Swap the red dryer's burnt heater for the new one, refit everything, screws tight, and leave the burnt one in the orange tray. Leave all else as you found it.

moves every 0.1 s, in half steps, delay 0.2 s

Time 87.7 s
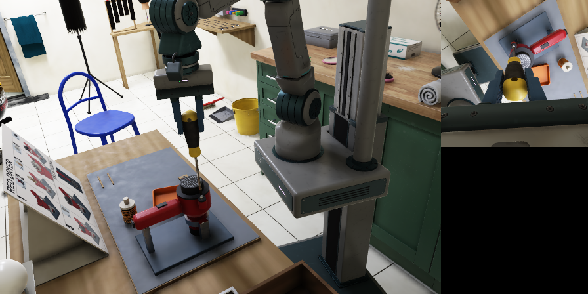C528 R479580418500600500400500497032e532517487

R500506502
R500514502500492500500
R498512500500452500500
R498506498500406500500
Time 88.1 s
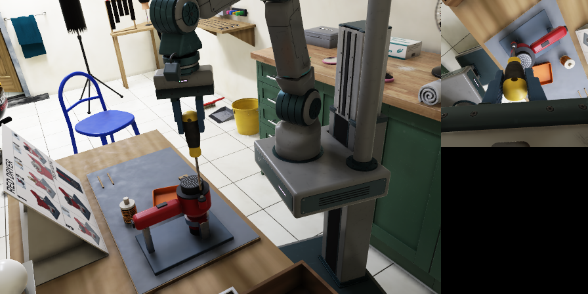C528 R479581418500600500400500499032e532517487

R497504495500380498500
R497504495500374498500
R499504496500372498500
R501504496500372498500
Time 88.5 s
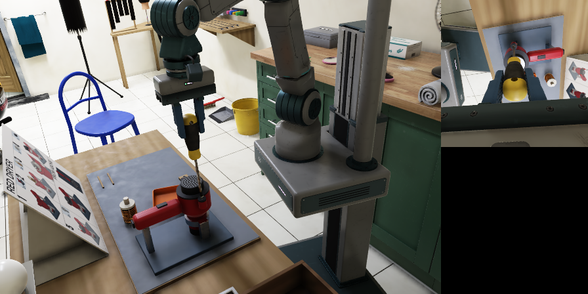C528 R478582418500600500415500447032e532517488

R501504496500374498500
R501504496500374498500
R503502496500374498500
R505502497500374498500
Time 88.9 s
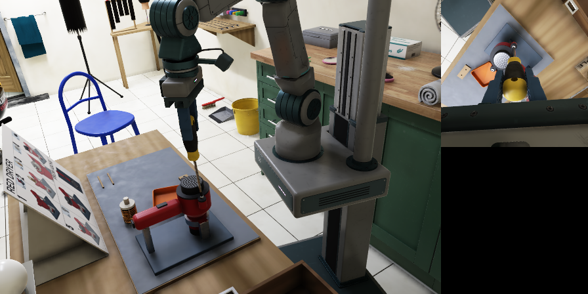C528 R478582417499600500489500401032e530518488

R505502497502374498500
R506502499502374498500
R506502501500374498500
R506502503500374498500
